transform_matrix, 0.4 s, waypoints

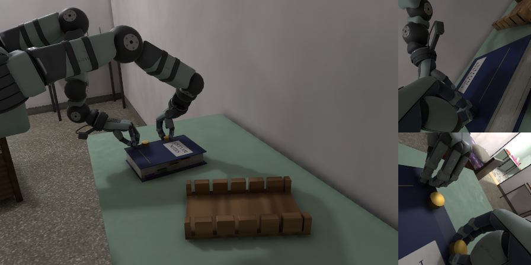R 529 -66 57, -1 0 -100, -24 97 0, 14, tips 8 24 104, 20 49 105, 5 54 105, -8 34 48. L 412 -52 54, 34 -19 -92, -79 46 -39, 0, tips 11 -41 102, 17 -44 106, 4 -42 103, -10 -42 102. Base. Camera 30 -984 488, 53 76 -37, 81 -58 -4
right matrix: -0.971 -0.240 -0.006 0.529 -0.240 0.971 -0.002 -0.066 0.006 0.000 -1.000 0.057; gripper: 0.014; thumb: 0.008 0.024 0.104; index: 0.020 0.049 0.105; middle: 0.005 0.054 0.105; ring: -0.008 0.034 0.048
left matrix: -0.502 -0.794 0.343 0.412 -0.865 0.465 -0.191 -0.052 -0.008 -0.392 -0.920 0.054; gripper: 0.000; thumb: 0.011 -0.041 0.102; index: 0.017 -0.044 0.106; middle: 0.004 -0.042 0.103; ring: -0.010 -0.042 0.102
base: 0.000 0.000 0.000

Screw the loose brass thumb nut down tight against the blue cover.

right matrix: -0.997 -0.082 -0.009 0.531 -0.082 0.997 -0.006 -0.067 0.009 -0.005 -1.000 0.056; gripper: 0.000; thumb: 0.019 0.054 0.091; index: 0.018 0.037 0.100; middle: 0.004 0.037 0.097; ring: -0.008 0.035 0.047
left matrix: -0.503 -0.802 0.322 0.410 -0.865 0.468 -0.182 -0.051 -0.005 -0.370 -0.929 0.041; thumb: 0.014 -0.048 0.099; index: 0.016 -0.033 0.102; middle: 0.004 -0.039 0.103; ring: -0.010 -0.043 0.102
